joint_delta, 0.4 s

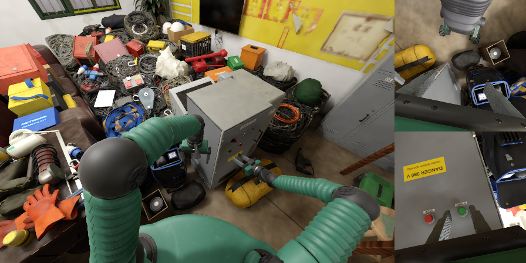R joints 55 77 34 104 -83 -31 -3, 595 -208 741, 71 56 -43, -62 78 0, 42. L joints -20 20 0 106 0 53 20, 447 53 932, 0 0 -100, 0 100 0, 110. Torso joints 573. Camera 110 6 1556, 64 7 -77, 11 -99 0

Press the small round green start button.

R581410487593427466554562 L500500500499500500500500
